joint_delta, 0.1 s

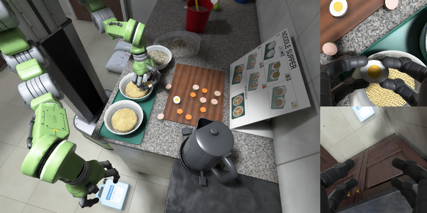R joints 28 1 72 44 131 136 28, 534 -424 914, 16 -5 -99, 28 96 0, 59, tips 18 -38 147, 18 37 147, -18 37 147, -18 -37 147. L joints -26 -35 87 64 43 -125 135, 454 22 882, 23 -9 -97, -41 -91 -1, 19, tips 18 19 130, 18 -16 131, -18 -13 130, -18 17 131. Torso joints 658. Base. Camera 714 -385 1488, -23 46 -86, 89 45 1

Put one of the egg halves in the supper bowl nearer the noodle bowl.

R500500499500500499500501t500500500i500500500m500500500r500500500 L504472497536524499409498t500497501i500499500m500497501r500499500 B500500500
